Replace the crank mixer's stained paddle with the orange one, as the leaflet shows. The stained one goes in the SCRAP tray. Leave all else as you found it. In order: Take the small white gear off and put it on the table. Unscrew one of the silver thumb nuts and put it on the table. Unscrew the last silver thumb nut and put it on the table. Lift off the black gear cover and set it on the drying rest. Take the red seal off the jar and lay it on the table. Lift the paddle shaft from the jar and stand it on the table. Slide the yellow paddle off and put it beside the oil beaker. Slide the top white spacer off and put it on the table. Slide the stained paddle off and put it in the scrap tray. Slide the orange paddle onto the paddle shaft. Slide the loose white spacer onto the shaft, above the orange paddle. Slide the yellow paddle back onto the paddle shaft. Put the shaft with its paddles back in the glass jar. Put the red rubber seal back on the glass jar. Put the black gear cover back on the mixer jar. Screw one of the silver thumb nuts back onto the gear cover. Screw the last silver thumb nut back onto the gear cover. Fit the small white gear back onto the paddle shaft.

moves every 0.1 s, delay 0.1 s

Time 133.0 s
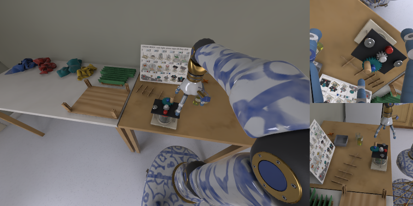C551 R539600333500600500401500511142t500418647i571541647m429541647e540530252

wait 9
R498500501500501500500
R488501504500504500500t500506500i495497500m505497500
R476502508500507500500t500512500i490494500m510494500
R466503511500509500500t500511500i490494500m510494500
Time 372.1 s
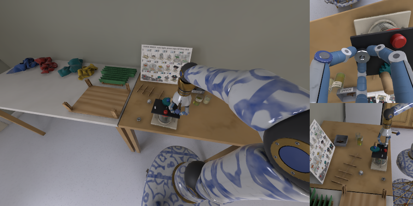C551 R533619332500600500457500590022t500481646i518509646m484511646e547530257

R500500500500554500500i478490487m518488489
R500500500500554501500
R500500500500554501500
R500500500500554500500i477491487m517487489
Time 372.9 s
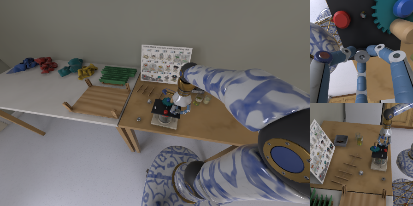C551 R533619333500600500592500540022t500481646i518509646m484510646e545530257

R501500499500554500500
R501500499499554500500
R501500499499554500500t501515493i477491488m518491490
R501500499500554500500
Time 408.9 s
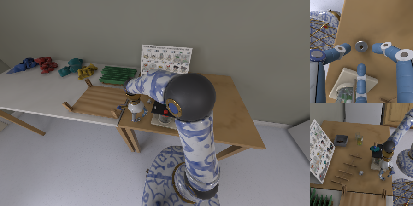C551 R473643339500600500529500596044t500470647i526515646m474515646e517539285

R500502500500485500500m503498499
R500502500500482500500t500508498i491495497m509494497
R500502500500482500500t500501500i499500500m501499500
R500503500500482500500t500506498i492496498m507496498
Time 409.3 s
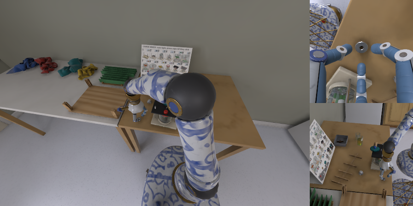C551 R473643339500600500508500600033t500475646i522512645m479512645e518539286

R500503500500482500500t500497501i503502502m497502502
R501503500500482500500
R501503500500482500500
R500503500500482500500
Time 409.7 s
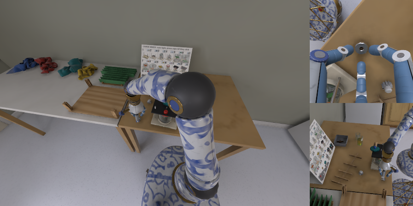C551 R473645339500600500481500598036t500474646i523513646m478513646e518539287

R500502500500482500500
R500502500501483500500
R500503500501483500500
R500503500500482500500
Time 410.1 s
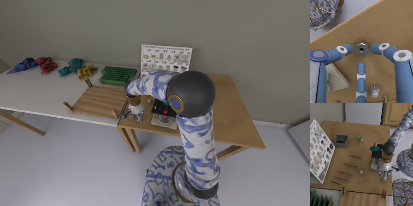C551 R473646339500600500456500590038t500473646i524514647m477513647e519540289

R501503501500482500500
R500505500500484500500
R500507500500487500500
R500509500500492500500
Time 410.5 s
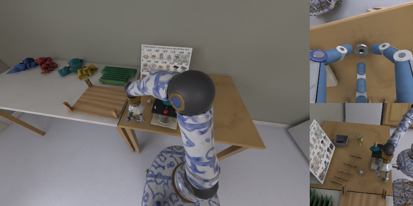C551 R473648339500600500435500576038t500473646i524514647m477513647e519540290

R500510499
R500507499
hold
hold
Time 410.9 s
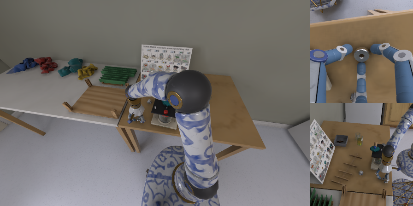C551 R473652339500600500431500573038t500473646i524514647m477513647e518541292

Rt500503500i498498500m502499500
Rt500505500i496497500m504497500
hold
Rt500505500i495498500m505497500
Rt500505500i495498500m505498500
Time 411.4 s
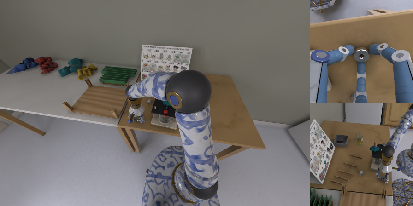C551 R473651339500600500432500573030t500477646i520511647m480511647e518541292

Rt500505500i495498500m505498500
Rt500501499i498499499m502499499
Rt500506497i491495495m509494495
Rt500512493i484490490m517490490
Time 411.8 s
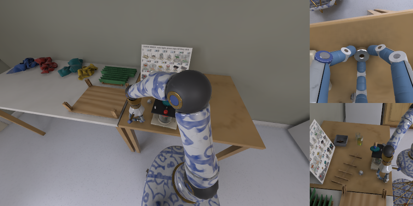C551 R473651339500600500432500573025t500480647i518510647m482510647e518541291

Rt500516492i480488488m521488487
Rm520489488
hold
R500495500i481491490
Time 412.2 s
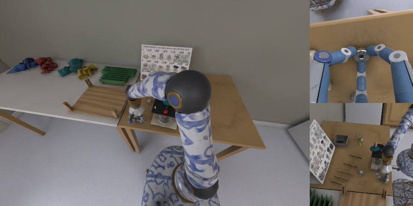C551 R473652339500600500432500573022t500481646i517509646m483510646e518541291

R500490500
R501486500
R501484500
R500489500
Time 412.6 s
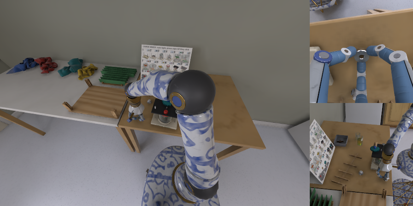C551 R473646339500600500432500573022t500481646i517509646m483510646e520540289

hold
hold
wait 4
R500500501i480491490m519487489
hold
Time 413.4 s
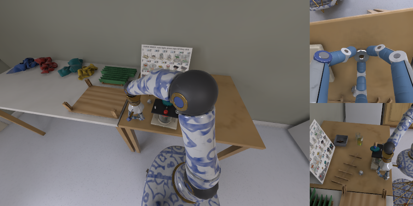C551 R473645339500600500432500573022t500481646i517509646m483510646e520539289

hold
hold
R501487500500493500500i482491490m521489488
R502473500500486500500
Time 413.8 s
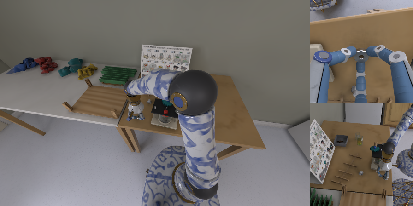C551 R473645339500600500431500572022t500481646i516510646m482509646e521539288

R505464500500483500500
R509461500500482500500
R516461501500482500500
R521464501499482500500
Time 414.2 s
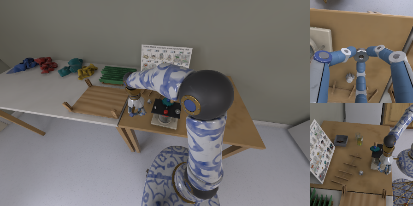C551 R476629340500600500415500552022t500481646i516510646m482509646e527535282

R527468502499483500500
R531471502500483499500
R535474502500482499500
R535477502500482499500
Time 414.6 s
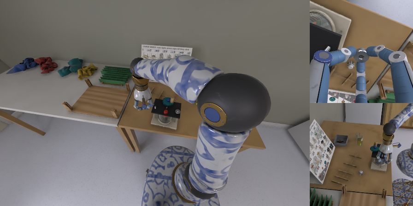C551 R488616340500600500404500528022t500481646i516510646m482509646e533532274

R532480502500483500500
R526484502500484500500
R515491501500490499500
R505497501
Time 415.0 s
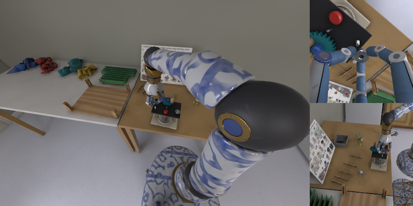C551 R500608341499600500400499506022t500481646i516510646m482509646e536531269

hold
hold
R500507499
R500514498
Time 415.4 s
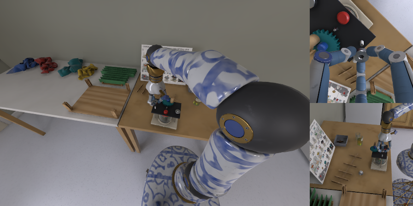C551 R501608341500600500400500503022t500481646i516510646m482509646e536531269

R500516498m522489487
R500513499
R500510500
R501508500
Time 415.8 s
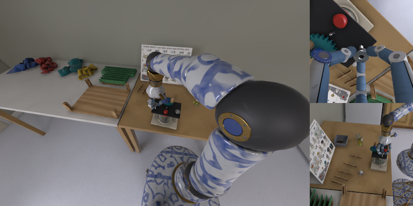C551 R501614341500600500400500503022t500481646i516509646m482509646e535531270

R501505500
R500501500
hold
hold
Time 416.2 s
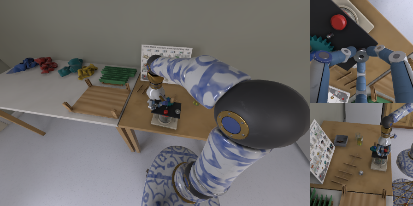C551 R501616341500600500400500503022t500481646i516509646m482509646e535531270

R500505500
R500509500
R500507500
hold
